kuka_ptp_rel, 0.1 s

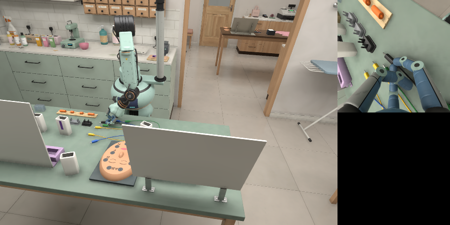R joints -18 35 131 -72 44 -10, 342 -48 14, 8 -64 -77, -10 76 -64, 14, tips 0 28 102, 8 2 144, -7 3 143. Torso joints 284. Base. Camera 1332 417 755, -84 -8 -54, -12 99 4

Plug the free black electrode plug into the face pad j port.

PTP_REL {A1 -0.59, A2 -2.47, A3 0.39, A4 2.63, A5 0.10, A6 -2.72}
GRIP(0.0)
